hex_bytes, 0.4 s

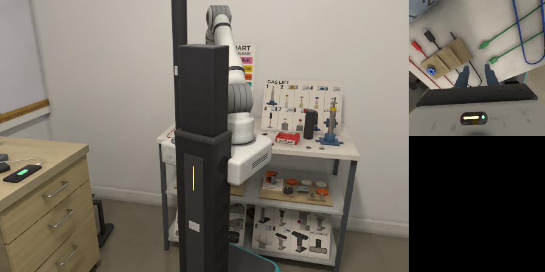R 15 519 1713, 0 100 0, 80 0 -60, 36. Base. Camera 606, 0 34 94, 100 0 0

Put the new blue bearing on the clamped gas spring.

74A352888800800800AB9800800800
